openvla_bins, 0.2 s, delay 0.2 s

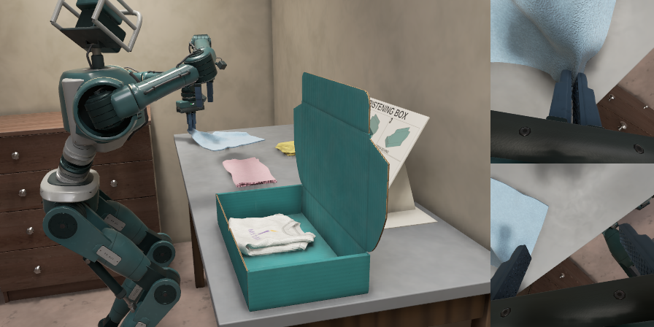R -148 -230 1761, 4 96 28, -28 28 -92, 100. L -228 -154 2040, 5 95 30, -84 20 -51, 4. Base. Camera 497, -4 -96 -29

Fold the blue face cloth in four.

124 123 136 128 114 123 232 128 128 128 128 128 128 0 128 128 128
